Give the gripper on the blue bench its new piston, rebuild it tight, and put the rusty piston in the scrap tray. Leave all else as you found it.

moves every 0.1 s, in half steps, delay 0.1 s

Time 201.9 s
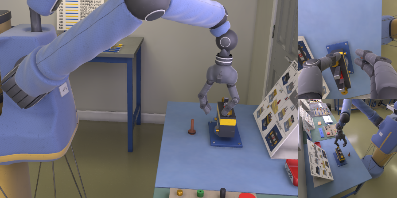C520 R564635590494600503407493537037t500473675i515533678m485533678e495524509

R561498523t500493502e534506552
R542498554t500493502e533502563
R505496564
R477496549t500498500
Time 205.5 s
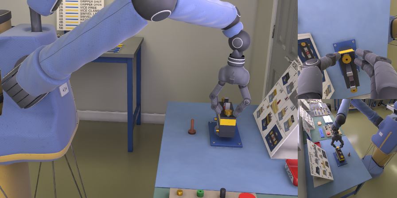C520 R575635591493600503407492537043t500467677i515533678m485533678e500525516

hold
R498498502
hold
hold
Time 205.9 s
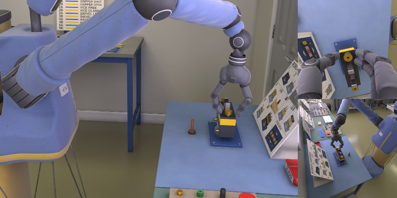C520 R576635592493600503407493537045t500466677i515533678m485533678e500525517

R498498504
hold
hold
R488498536
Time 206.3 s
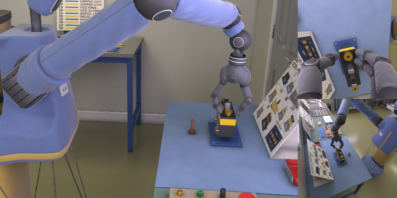C520 R576635592493600503407493537045t500465677i515533678m485533678e500525517

R477498561
R473498541
R478496501
R485496476
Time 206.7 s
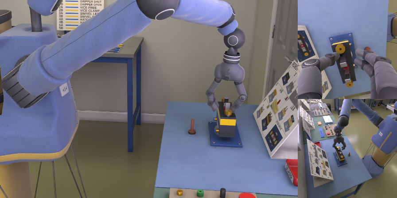C520 R571635599494600502407493537046t500464677i515533678m485533678e501525519

R489498471
R482500470t500505499e490500479
R477498474t500508499
R470496485t500511499
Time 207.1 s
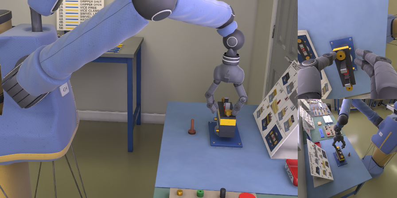C520 R570635594494600503407493536053t500457678i515533678m485533678e499525515

R465498496t500513498
R466498498t500516498
R475498495t500517497
R511496487t500515497
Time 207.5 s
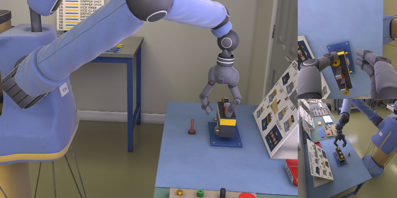C520 R564635591494600503408493538042t500468676i515533678m485533678e495524509

R549498484t500506498
R562500511t500495501
R552498546t500492502e535504562
R517496564t500492502e526498555
